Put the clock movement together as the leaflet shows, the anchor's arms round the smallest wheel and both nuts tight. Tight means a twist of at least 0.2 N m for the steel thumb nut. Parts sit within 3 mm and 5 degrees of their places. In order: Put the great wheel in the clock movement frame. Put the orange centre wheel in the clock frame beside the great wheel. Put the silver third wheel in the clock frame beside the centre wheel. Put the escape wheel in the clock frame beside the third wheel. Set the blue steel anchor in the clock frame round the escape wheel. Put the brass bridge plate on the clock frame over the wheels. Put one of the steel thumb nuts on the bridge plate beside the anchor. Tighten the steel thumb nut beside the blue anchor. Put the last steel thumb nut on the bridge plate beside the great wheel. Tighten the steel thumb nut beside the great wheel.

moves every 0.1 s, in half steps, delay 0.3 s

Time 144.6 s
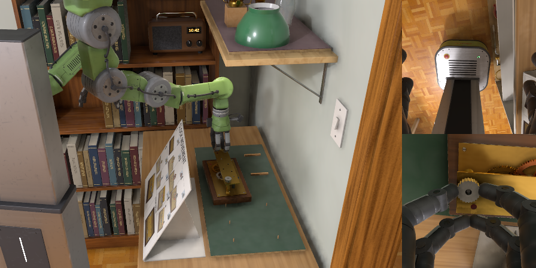C531 R518725605500600500504500400018t518483647i518517647m482506642r482495642e461642556 L401687627500600500599500489126t518574647i518426647m482426647r482574647e356652571

R510496510500614500500t500514494r500507496
R512496509500614500500t500514495i500482493m500494497r500506497
R514496505500614500500
R516496501500614500500
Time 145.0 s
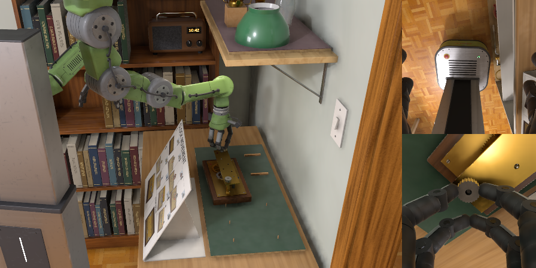C531 R520725608500600500429500430019t518483647i518517647m482506643r482495643e463643559 L401688627500600500599500489126t518574647i518426647m482426647r482574647e356652571

R516498498500614500500
R514498495499614498500
R513496490499614498500t501512495i499482493m500495498r500505498
R510496487500614500500i499483493
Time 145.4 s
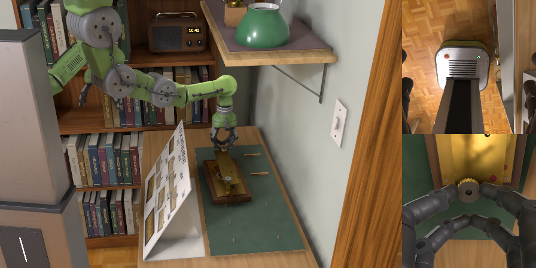C531 R523725610499600500400499507019t518483647i518518647m482507643r482495643e466644561 L401687627500600500599500489126t518574647i518426647m482426647r482574647e356652571

R509496485500614500500i499483493m500496498r500504498
R507496482500614500500i499484493
R502496480500614500500
R498496481500614500500i499483493
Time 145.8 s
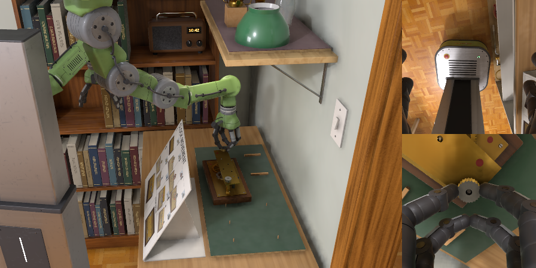C531 R526725608500600500438500579019t518483647i518518647m482507643r482494643e468645560 L401688627500600500599500489126t518574647i518426647m482426647r482574647e356652571

R495498481500614500500i499482493m500495498r500505498
R491496482500614500500i499482493m500494498r500506498
R489496483500610500500i499481492r500506497
R487498487500594500500i499481492
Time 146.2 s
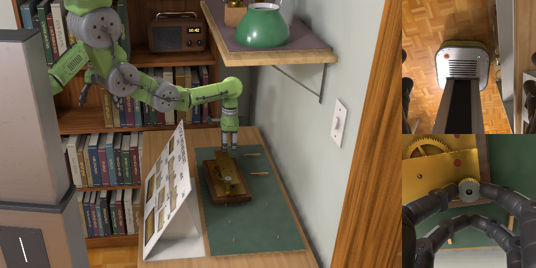C531 R527725604500600500517500599019t519483647i518518647m482507643r482494643e466648557 L401687627500600500599500489126t518574647i518426647m482426647r482574647e356652571

R490496490500574500500t500509497i499486495m500496498r500504498
R494496495500542500500t500503499i500495498m500499499r500501499
R496496498500516500500t500499500i500501500m500501500r500499500
Rt500499500m500501500r500499500
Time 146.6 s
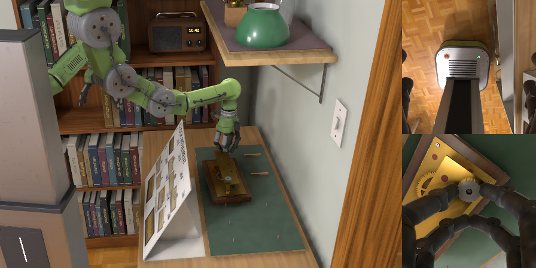C531 R525725601500600500579500561019t519483647i518518647m482507643r482495643e464651555 L401687627500600500599500489126t518574647i518426647m482426647r482574647e356652571

Rt500499500i500502500m500502500r500498500
Rt500498500i500502500m500503500r500498500
Rt500495499i500505500m500508501r500492501
Rt500495499i500504499m500510502r500488502
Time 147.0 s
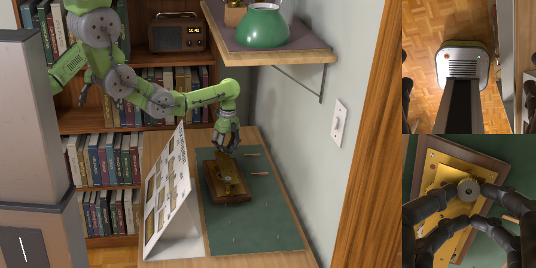C531 R525725601500600500586500551023t519481647i518520647m482508643r482493643e464651555 L401687627500600500599500489126t518574647i518426647m482426647r482574647e356652571

Rt500498500i500502500m500510503r500488503
R498498497m500508502r500491502
R498498497500494500500t500501500m500505502r500495502
R501498502502472499500i500499500r500497501
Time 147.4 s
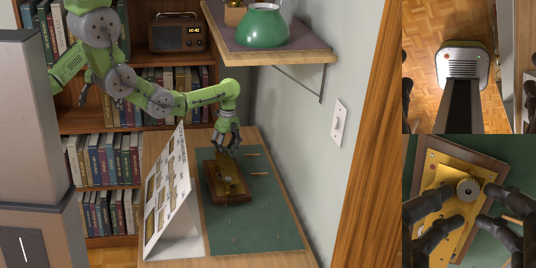C531 R525725601500600500586500551032t519476647i518524646m482517645r482483645e464651555 L401687627500600500599500489126t518574647i518426647m482426647r482574647e356652571

R505498504502444499500e509484508
R506498508500416500500m500501500
R506498511500398500500
R507496515500388500500
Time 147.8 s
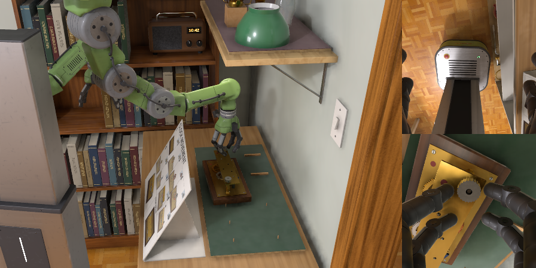C531 R526725602500600501574500568030t519477647i518523647m482522647r482478646e465650556 L401687627500600500599500489126t518574647i518426647m482426647r482574647e356652571

R502496516500386500500
R498496517502386499500
R494498515502388499500
R490496513499388498500
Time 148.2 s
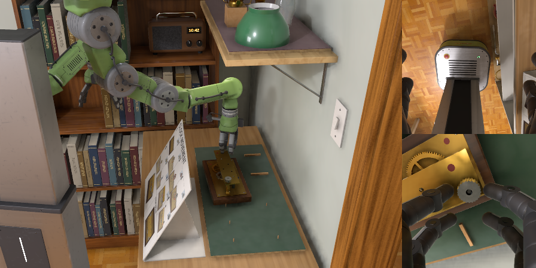C531 R527725605499600500504500600030t519477647i518523647m482523647r482477646e467646559 L401687627500600500599500489126t518574647i518426647m482426647r482574647e356652571

R489496511499386498500
R485498509500386500500
R482498506500386500500
R482498503500386500500e493490501
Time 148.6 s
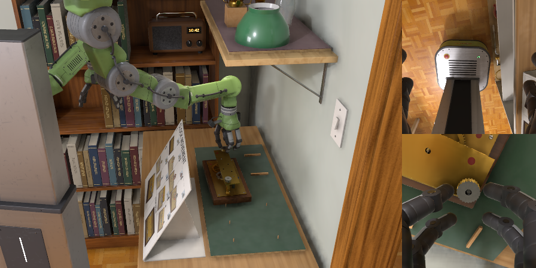C531 R526725608500600500428500570030t519477647i518523647m482523647r482477646e467645560 L401687627500600500599500489126t518574647i518426647m482426647r482574647e356652571

R480498500500388500500e492490499
R480498498500388500500e489494496
R479498493500386500500e489496493
R481498489500386500500
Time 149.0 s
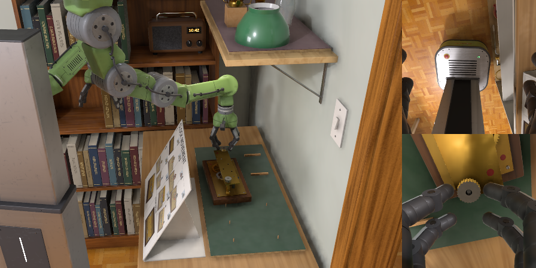C531 R523725610500600500400500494030t519477647i518523647m482523647r482477646e465643560 L401687627500600500599500489126t518574647i518426647m482426647r482574647e356652571

R485498487500386500500
R488498484500388500500
R491498482500388500500
R495498481500386500500
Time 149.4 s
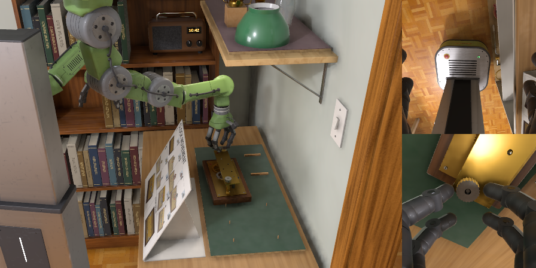C531 R519725608500600500438500422030t519477647i518523647m482523647r482477646e462643558 L401687627500600500599500489126t518574647i518426647m482426647r482574647e356652571

R498496481500386500500
R502496483500386500500e505484496
R504500482500386500500
R509498483500386500500
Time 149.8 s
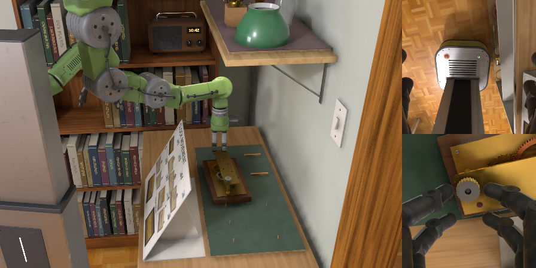C531 R518725604500600500516500401030t519477647i518523647m482523647r482477646e461642556 L401687627500600500599500489126t518574647i518426647m482426647r482574647e356652571

R511498484500390500500
R511496491500406500500
R508498494500426500500
R505496496500458500500
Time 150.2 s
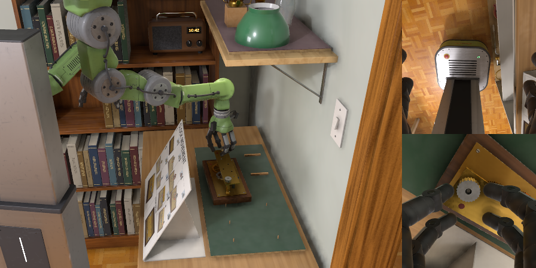C531 R520725601500600500584500445030t519477647i518523647m482523647r482477646e462639555 L401687627500600500599500489126t518574647i518426647m482426647r482574647e356652571

hold
hold
hold
Rt500505500i500494500m500495500r500505500
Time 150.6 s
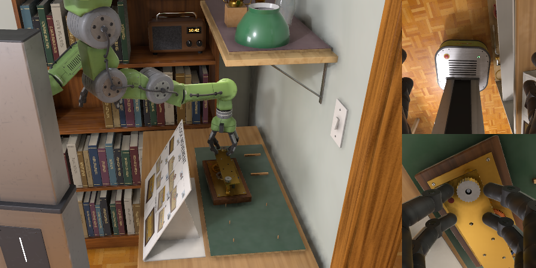C531 R522725601500600500597500477030t519477647i518523647m482523647r482477646e464638556 L401687627500600500599500489126t518574647i518426647m482426647r482574647e356652571

hold
Rt500505500r500505500
Rt499500500m500495500r500505500
Rt500501500m500498500r500502500
Rt500511496i500483494m500486495r500514495
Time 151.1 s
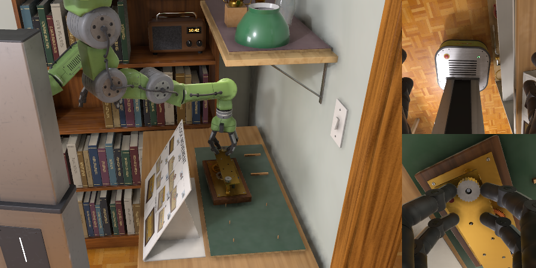C531 R522725601500600500597500477022t519481647i518519647m482519647r482482647e464638556 L401687627500600500599500489126t518574647i518426647m482426647r482574647e356652571

Rt500521491i500470486m500474487r500526487
Rt500526487i500463479m500468481r500531481
R494498499500514500500t500523489i500467482m500480488r500520488
R490498500500540500500t500523490i500468484m500482491r500518491
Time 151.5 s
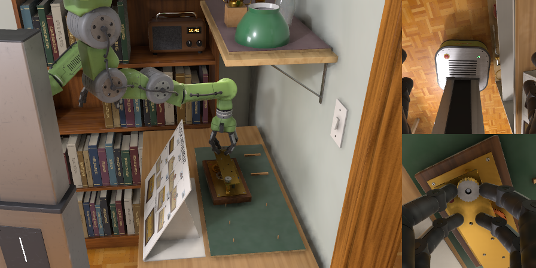C531 R522725601500600500597500477019t518482646i518517647m482507643r482494643e464638556 L401687627500600500599500489126t518574647i518426647m482426647r482574647e356652571

R487498503502570499500t500521491i500469485m500484492r500516492
R485498507502596499500i500470485
R486498511500610500500t500520491i500471486m500485492r500515492
R488498514500612500500t500519492i500473487m500487493r500513493
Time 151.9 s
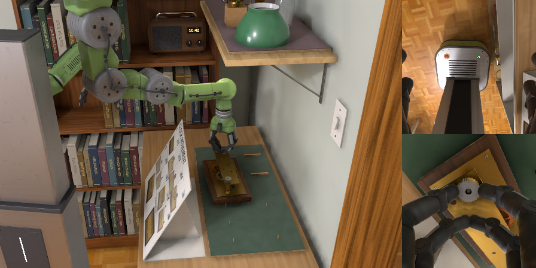C531 R521725601500600500587500451018t518483646i518517646m482505642r482495642e462639555 L401687627500600500599500489126t518574647i518426647m482426647r482574647e356652571

R491498515500614500500t500518493i500473488m500487494r500513494
R494498515500614500500i500474488m500488494r500512494
R498498517500614500500e508502514
R502498516500612500500t501517493i499475489m500489494r500511494e511500514
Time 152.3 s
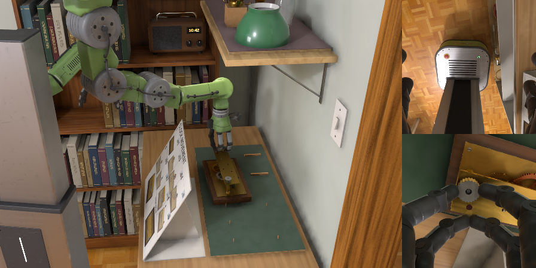C531 R518725604500600500524500403018t518483646i518517647m482506642r482495642e461642556 L401687627500600500599500489126t518574647i518426647m482426647r482574647e356652571

R505498514500612500500i499476490m500489495r500511495e513500513
R509498511502614499500i499476490m500490495r500510495e513502513
R512498509502614499500t500516494i499477490
R513498507500614500500m500491496r500509496
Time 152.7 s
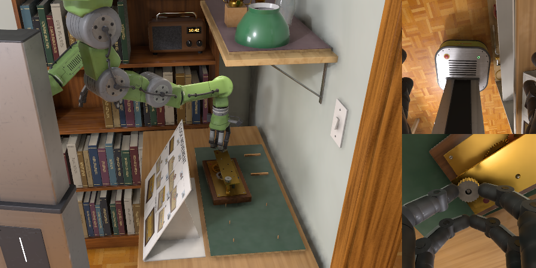C531 R519725608500600500444500417018t519483646i518517647m482506642r482495642e463643558 L401688627500600500599500489126t518574647i518426647m482426647r482574647e356653571

R515498503501614502500t500515494
R514498499500614500500i499478491
R515498496500614500500i499478491m500492496r500508496
R514498492500612500500
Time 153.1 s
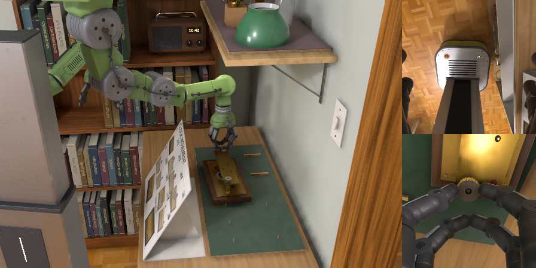C531 R522725610500600500401500486019t519483647i518517647m482506643r482495643e465643560 L401687627500600500599500489126t518574647i518426647m482426647r482574647e356653571

R511498489502612499500t500514494i499479491
R510498487502614499500m500493497
R508498484500614500500i499479492r500507497
R504500482500614500500
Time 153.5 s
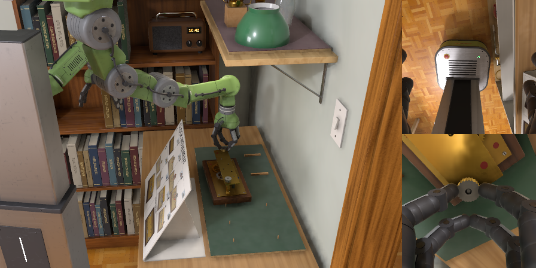C531 R526725609500600500423500563019t519483647i518517647m482506643r482494643e467645560 L401687627500600500599500489126t518574647i518426647m482426647r482574647e356653571

R501498482500614500500
R497498480500614500500
R492500481500614500500
R489500483500614500500
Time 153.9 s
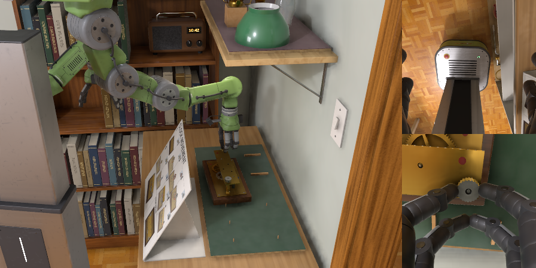C531 R527725605500600500496500600019t519483646i518517647m482506643r482494643e467647559 L401687627500600500599500489126t518574647i518426647m482426647r482574647e356653571

R489498486500602500500
R489498489500584500500
R491500492500558500500t500507497i500489496m500496498r500504498
R495500496500528500500t500499500i500499500m500499500r500501500
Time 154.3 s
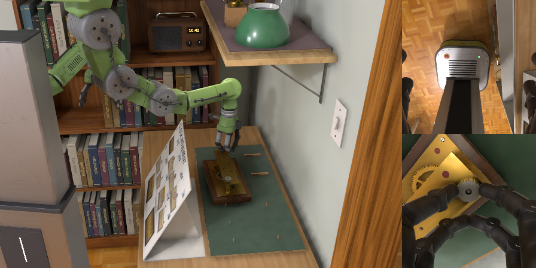C531 R526725602500600500569500572019t519483646i518517647m482506643r482494643e465650556 L401687627500600500599500489126t518574647i518426647m482426647r482574647e356653571

Ri500501500m500501500r500499500
Rt500499500i500502500m500502500r500498500
Rt500498500i500502500m500502500r500498500
Rt500497500i500502500m500503500r500497500
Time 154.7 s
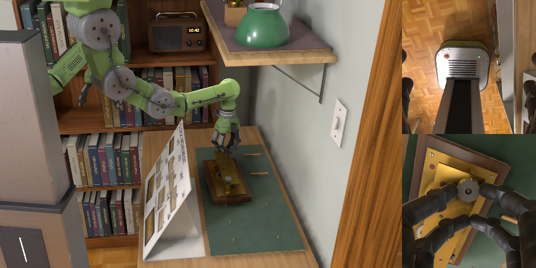C531 R525725601500600500586500551022t519481647i518519647m482507643r482493643e464651555 L401687627500600500599500489126t518574647i518426647m482426647r482574647e356653571

Rt500495500i500504500m500510502r500489502
Rt500497500i500503499m500511502r500488502
Rt500499500m500511502r500489502
Rm500507502r500493502
